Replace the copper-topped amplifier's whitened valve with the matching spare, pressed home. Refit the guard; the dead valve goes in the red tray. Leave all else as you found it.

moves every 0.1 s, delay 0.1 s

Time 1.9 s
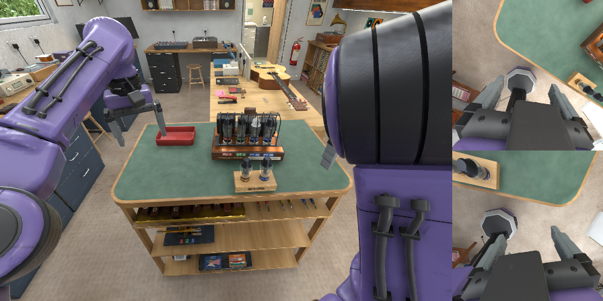C539 R583584342500600500590500543094e533509277 L448569349500600500590500543094e444545271

hold
R500498500 L500498500e500498500
R500492500e500492500 L500492500e500492500
R500483500e500483500 L500483500e500483500
R500473500e500475499 L500473500e506478501
R500465499e501470498 L500465499e510473501
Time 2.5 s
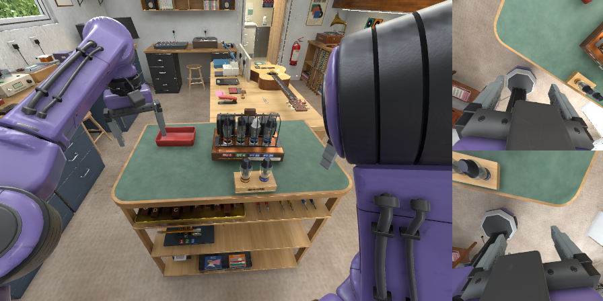C539 R583584342500600500590500543094e534509276 L448569349500600500590500543094e444545271

R500463499e501468498 L500463500e510471501
R500465499e500468499 L500464500e505469500
R500466500e500468500 L500466500e502469500
R500467500e500468500 L500467501e501468500
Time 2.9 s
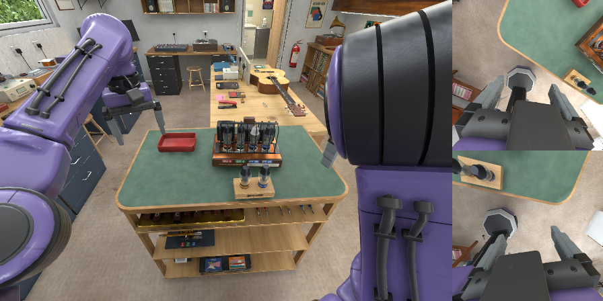C539 R583582342500600500590500543094e534509276 L448568349500600501590500543094e446546271

R500469500e500468500 L500469501e499468500
R500474500e500469502 L500473500e492466499
R500482500e500476502 L500481500e489473498
hold
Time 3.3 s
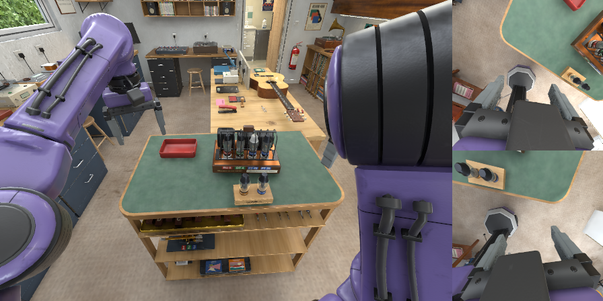C539 R583583342500600500590500543094e534509276 L449568349500600501590500543094e446546271

hold
hold
hold
hold
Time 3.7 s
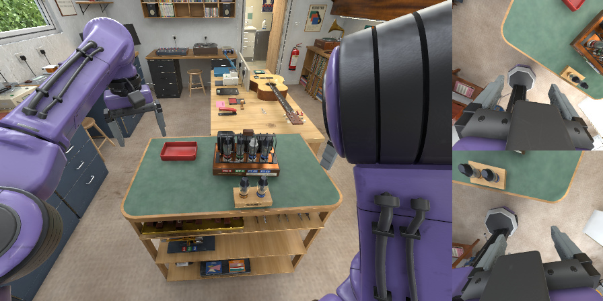C539 R583584342500600500590500543094e534509277 L448569349500600500590500543094e444545271

hold
hold
R497502501498499500500
R492506503495498500500e505500506
R485512506490496500500e511500511
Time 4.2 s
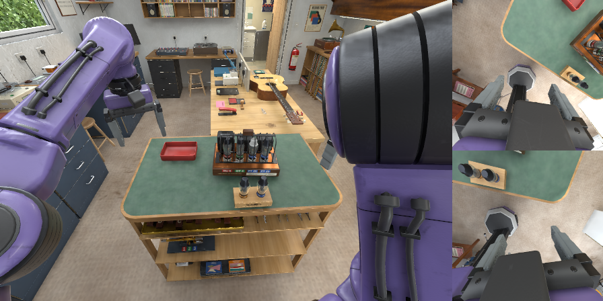C539 R582584342500600500590500543094e534509277 L448569349500600500590500543094e444545271

R478517509486493499500e517500516
R472520512483491499500e522501521
R465521516482489498500e526503526
R459520519482487497500e531505529
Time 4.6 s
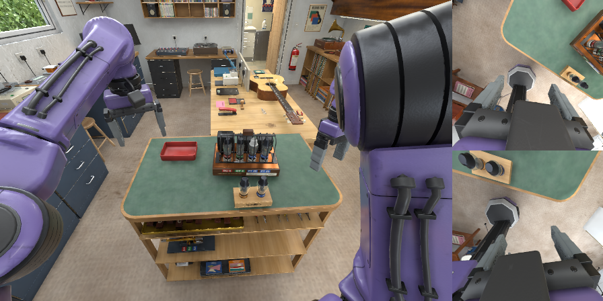C539 R576589345501599485587506549094e538509281 L449569349500600500590500543094e444545271

R453516523484486496500e535507531
R449511527488486495500e539510532
R447502532493486496500e541512532
R447493536499488497500e543515530
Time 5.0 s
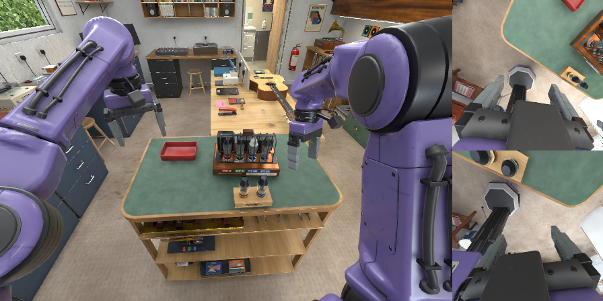C539 R562594352509595469580512559094e547511290 L448569349500600500590500543094e444545271

R451482539505491499500e544517528
R457472541510496501500e544519525
R466464542514501503500e543520522
R476457541517505505500e540520518
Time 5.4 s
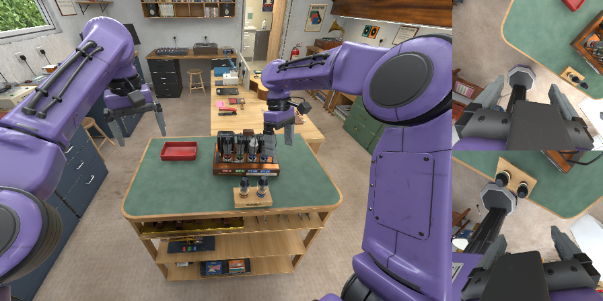C539 R545588366514596475574507567094e564517301 L449569349500600500590500543094e444545271

R486454539518509506500e538520515
R496455535517512507500e534519512
R504458530515513507500e529517509
R509465524512513507500e524515507
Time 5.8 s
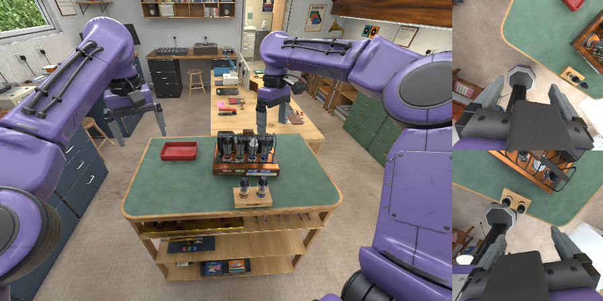C539 R542575376507599490579501561094e572522305 L449569349500600500590500543094e443545271

R510473517509510506500e518511504
R508483511506507504500e512508503
R504491506503504502500e506504501
R501496502
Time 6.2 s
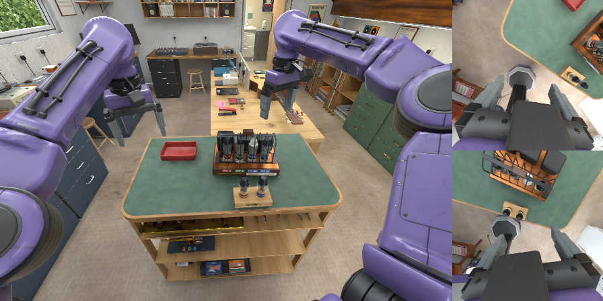C539 R545567381500600499585500552094e578526306 L448569349500600500590500543094e444545271

hold
hold
hold
hold
B501500499
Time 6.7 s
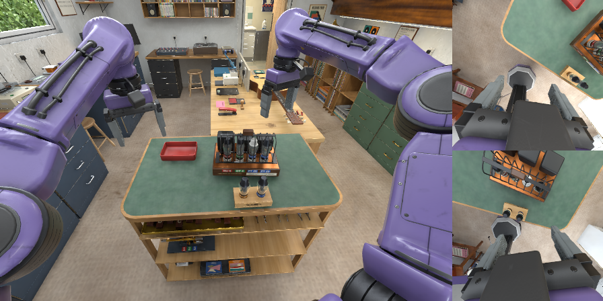C539 R545567382500600500586500551094e579526306 L448569349500600500590500543094e444545271

R500500500 B505500493
B512500482
B522499467
R502502503 L501501503 B531499453
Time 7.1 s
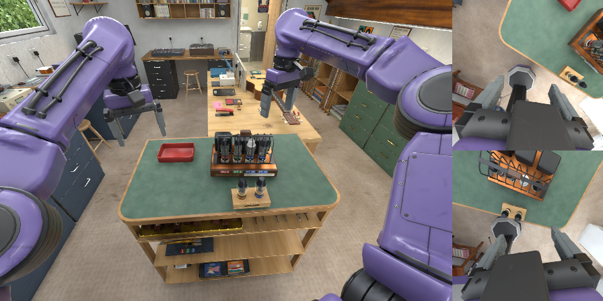C539 R545566382500600500586500551094e579526307 L448569349500600501590499543094e444545270

L502502504 B539498441
L502502504e509504502 B545497432
R502500501 L502501502e511505503 B551496424
Le511505502 B554496420
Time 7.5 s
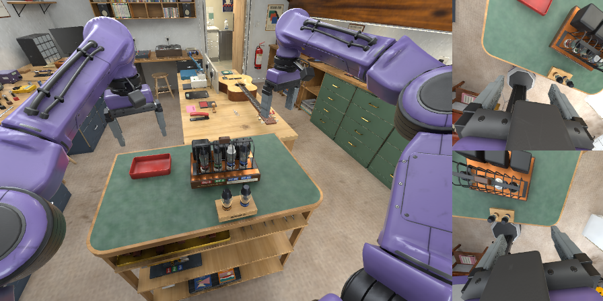C539 R546567382500600500586500551094e578526306 L449569349500600500590500543094e444545267

B555496419
B555496419
B553496422
B549496427
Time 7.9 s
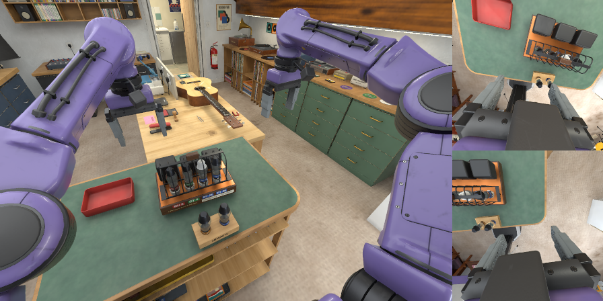C539 R546567382500600500586500551094e578526306 L449569349500600500590500543094e447547267

B543497435
B536498447
Le495498499 B528499460
R498498497 B519499472
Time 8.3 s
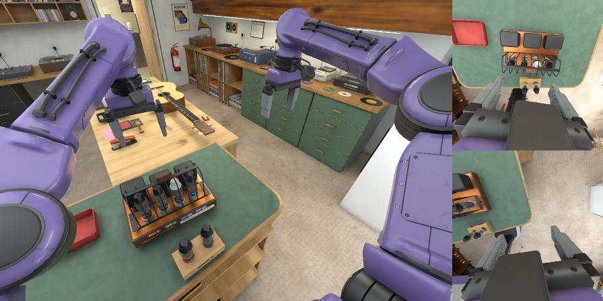C539 R546567382500600500586500551094e578526305 L449569349500600500590500543094e447547268

L498498497 B510499485
R497498497 L497498497e489495497
Le490496497
R499499498 L499499497
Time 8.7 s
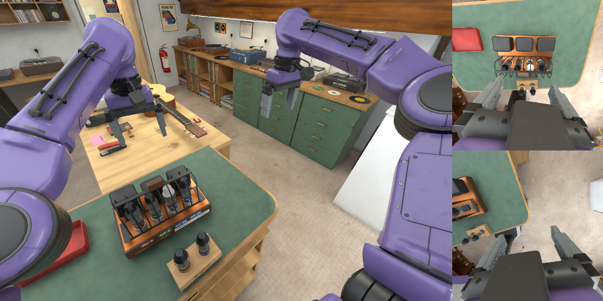C539 R545567382500600500586500551094e579526306 L449569349500600500590500543094e446546271

hold
hold
hold
hold
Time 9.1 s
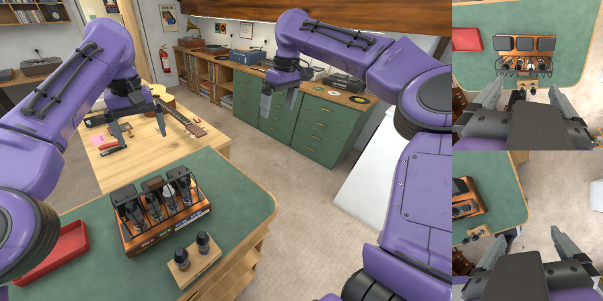C539 R545567382500600500586500551094e579526306 L449569349500600500590500543094e443545270

L500499499
hold
hold
hold
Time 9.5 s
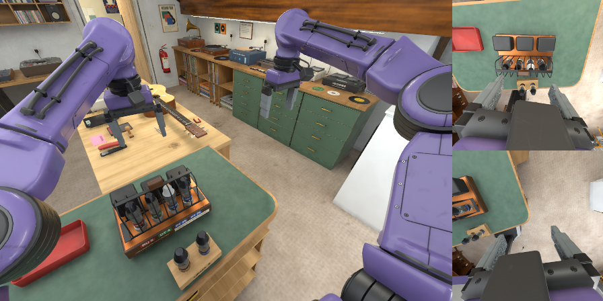C539 R545567382500600500586500551094e579526307 L449569349500600500590500543094e443545271

R491503496 L494502494500503500500 B500500500
R482505491500500500495 L488506486500506500493
R466509484500499500500 L477510473500511500500
R451513477500499500494 L467516461500516500489
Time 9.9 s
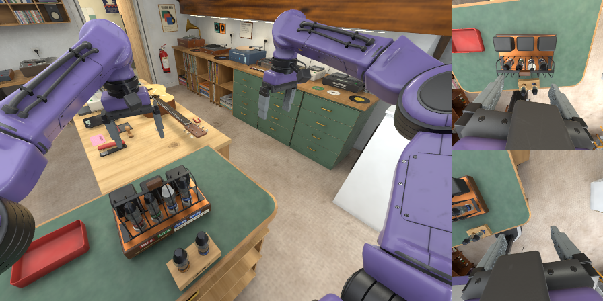C539 R542568380500600500586500551089e578526306 L446570347500600500592500540094e436543269

R440516472500498500500e486492497 L460519452500520499500
R434519470500498500496e481492498 L457521447500523499484
R433520469e477493500 L456522445499524499500
R433520469500499500497e472493500 L456522445499524500495
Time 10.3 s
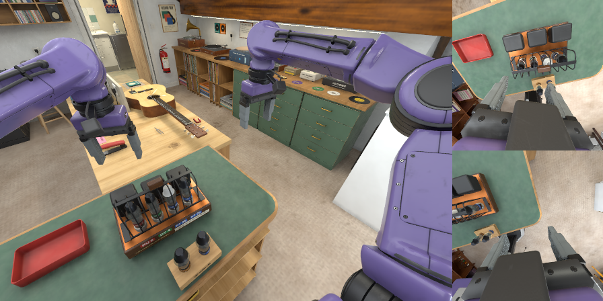C539 R525573373500600500585500553082e575523305 L435576334500600501598500521078e412538257

R432520468500499500500e469493501 L455523445499524500500
R431520468500498501497 L455523445499524500496
R431520468 L454523445499524500500
R431521468500498501496 L454523445499524500495
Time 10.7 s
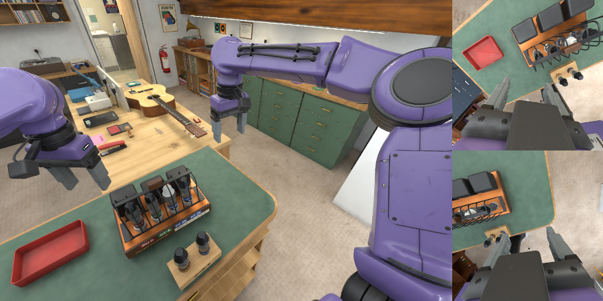C539 R504579363501600500584499554076e566521305 L421583317500600501600500495069e392543242

R431520469 L455522446499524500500e465527445
R432520469500498500497 L456522447499524500500e470530446
R431520469 L461520453499521500500e477528451
R431520468500498501497 L467516461499517500500e483524458
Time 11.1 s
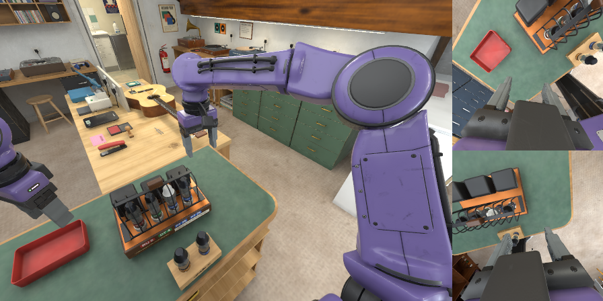C539 R483585354501600500583499555069e552520305 L408590301500600501595500470064e380551225

R432521469 L478511473499512500500
R433520470 L487506485499507501497
R441518473500499501500e454517496 L495502494499503501497
R450515478
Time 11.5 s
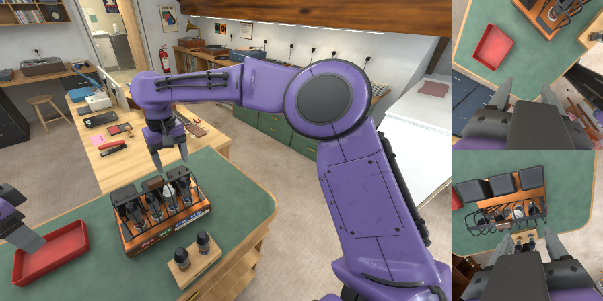C539 R462591345501600500583499556066e536523305 L401593292500600501591500458061e376557215

R466510484500499501500
R481505491500499501497
hold
hold
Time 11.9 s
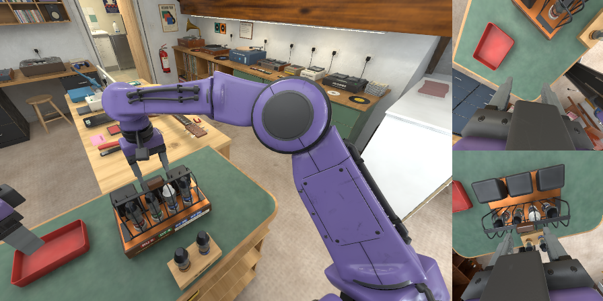C539 R451594340500600500582500557063e526528303 L400593292500600500591500458061e376557214

R500500500 L501500500
hold
hold
hold
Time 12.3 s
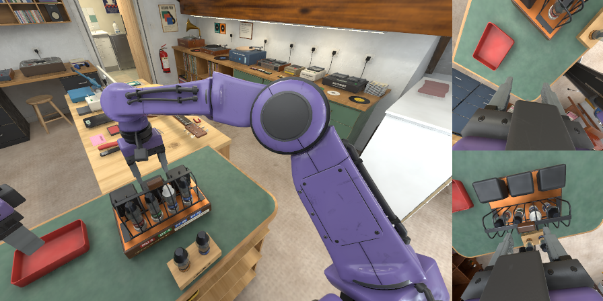C539 R451595340500600500582500558063e526528303 L400593292500600500591500458061e376557214

hold
R500507500
R499515500
R498524500
R498527501500501500500
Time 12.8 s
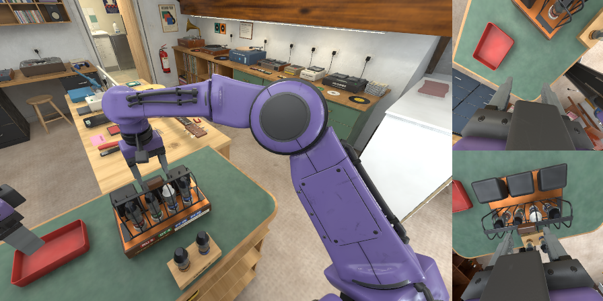C539 R451597340500600500582500557063e525528303 L400593292500600500591500458061e376557214

R498526501
R499524500
R500517500
hold
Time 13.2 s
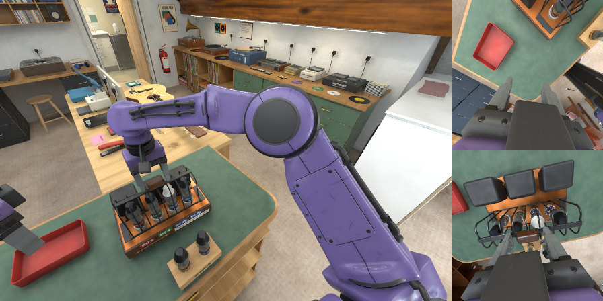C539 R450605340500600500582500557063e524530305 L400593292500600500591500458061e376557214

hold
R500500499500500500460
R500500499500500500460
R500500499500500500460
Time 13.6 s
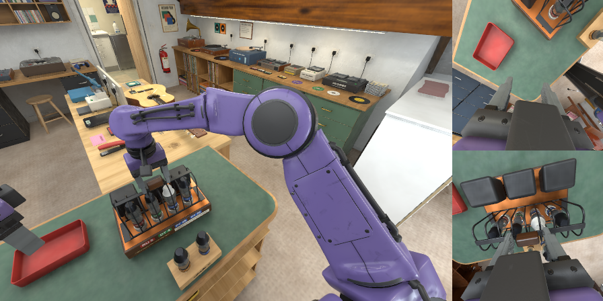C539 R450606340500600500582500557046e524531305 L400593292500600500591500458061e376557214

R500500500500500500490
R500500500500500500490
R500500500500500500490
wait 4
R500490500
R500478500
R500460500501500500500
R501446499e506487492
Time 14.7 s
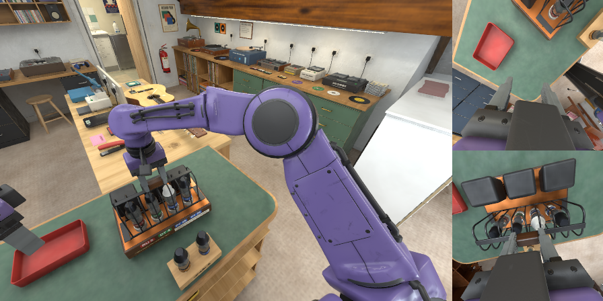C539 R450605340500600500582500557044e524530304 L400593292500600500591500458061e376557214

R501433498
R503426499501500501500
R508425504
R518431511 L501500501
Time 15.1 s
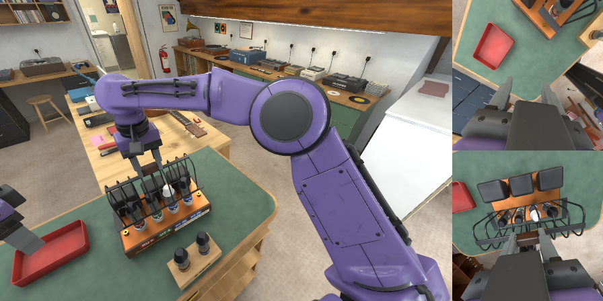C539 R450587339500600500582500557044e525527302 L400593292500600500591500458061e376557214

R533448522 L509500508
R548467533 L519501517
R560484541e542493515 L533502530
R566494545 L544503541
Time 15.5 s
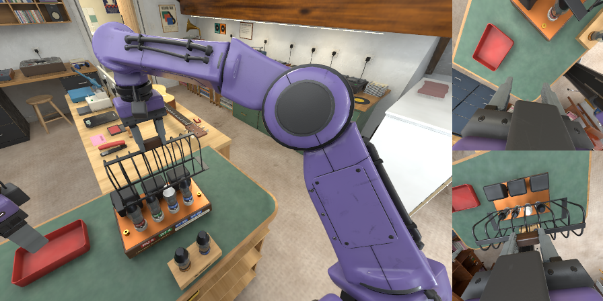C539 R458569345499600501582500557044e530523301 L402594294500600500591500458061e377556217

R568499544 L552504549e521490556
R568500543 L556505552e526493560
R567500540500499499500 L557505553e532494561
R567499539 L558504552e537495560
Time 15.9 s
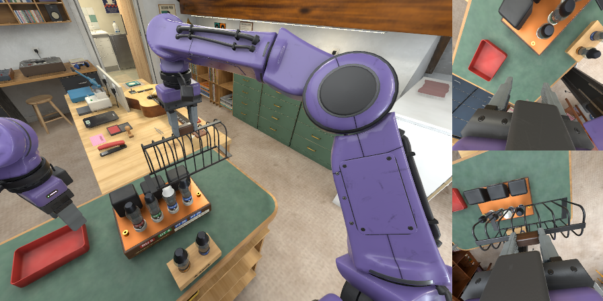C539 R478568358499600501582500557044e544522305 L416595307499600499591500458061e382553231

R568500539 L558504553e542496558
R569500540 L559504553e547498556
R568501539 L559505554e553501554
R566501537499500499500 L558506553e557504550
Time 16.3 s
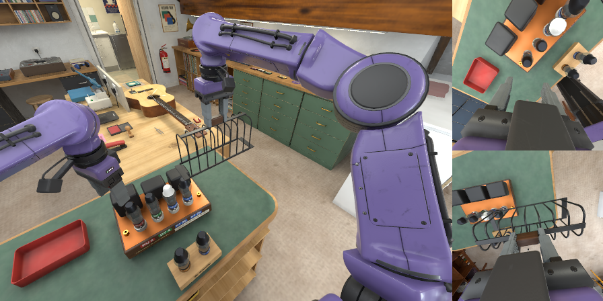C539 R499568370500600501582500558044e556523309 L434596323500600499591500458061e394551250

R556501532 L554515549e557511545
R545499526 L547524544
R528499516 L534533532
R514498508 L520535519
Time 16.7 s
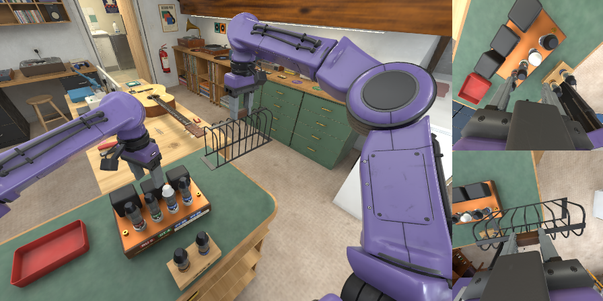C539 R517569381500600500582500558044e563527311 L450599338500600499591500458061e412553265

L509526508
L502515502
R499498498
hold
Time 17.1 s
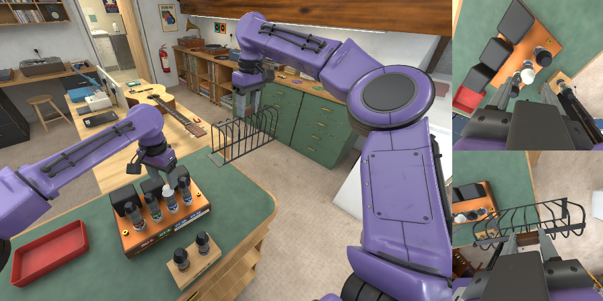C539 R521569383500600500582500558044e564528312 L456608344500600499591500458061e418558269

hold
hold
L500510500
L500521500501501499500e495513501
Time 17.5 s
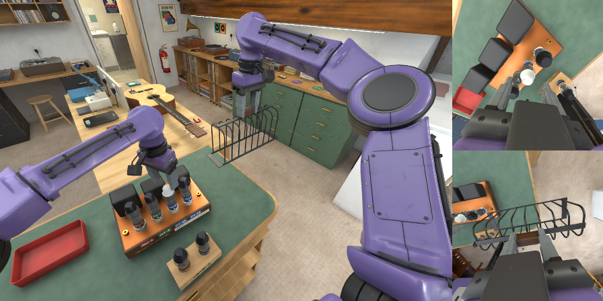C539 R521569383500600500582500558044e564528312 L456609344500600500591500458061e417558269

L500534499e493520502
L500540499e493522502
L500540499500500500500e496520502
L500535500e498517501
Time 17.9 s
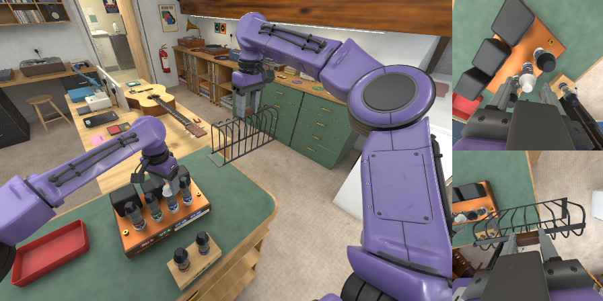C539 R521569383500600500582500558044e564528312 L456617344500600500590500457061e416563270

L500524499e499512501
hold
hold
L500500500500500500460
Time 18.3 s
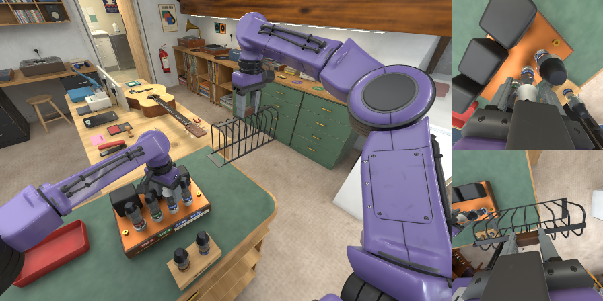C539 R521569383500600500582500558044e564528312 L456626344500600500590500457061e416567270

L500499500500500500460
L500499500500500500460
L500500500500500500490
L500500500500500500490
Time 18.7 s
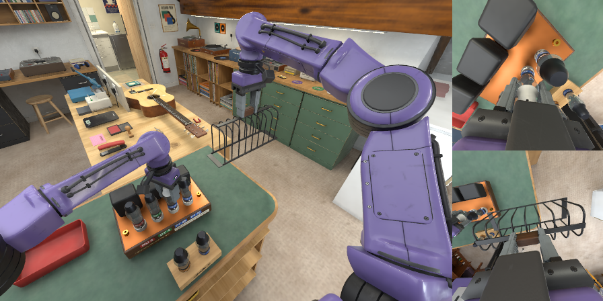C539 R521568383500600500582500558044e564528312 L456626344500600500590500457043e416567270

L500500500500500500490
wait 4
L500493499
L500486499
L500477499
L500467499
